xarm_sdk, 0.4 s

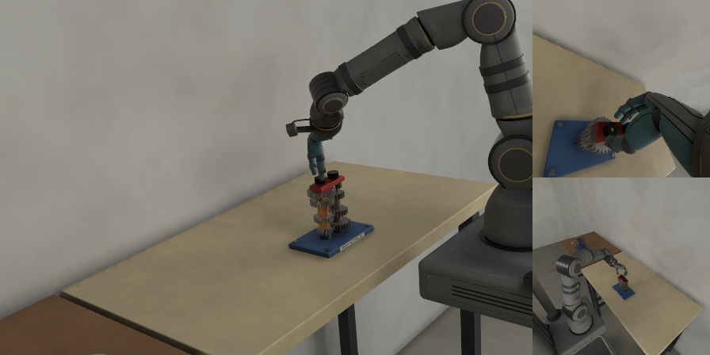R 449 107 164, -1 1 -100, 75 -66 -1, 31, tips 13 17 104, 20 61 105, 5 61 106. Base. Camera -443 1202 624, 66 -69 -31, -74 -66 -11
arm.set_servo_cartesian([449.0, 106.6, 164.0, -179.5, 0.0, 48.8])
arm.set_gripper_position(326)
arm.move_thumb(12.5, 17.5, 104.4)
arm.move_index(20.5, 60.6, 105.1)
arm.move_middle(4.8, 61.5, 105.6)
base.move(0.0, 0.0, 0.0)

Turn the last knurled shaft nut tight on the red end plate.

arm.set_servo_cartesian([447.7, 107.4, 163.7, -179.6, -0.1, 97.1])
arm.set_gripper_position(325)
arm.move_thumb(12.6, 17.2, 104.4)
arm.move_index(20.5, 60.6, 105.0)
arm.move_middle(4.8, 61.4, 105.6)
base.move(-0.1, 0.0, 0.0)
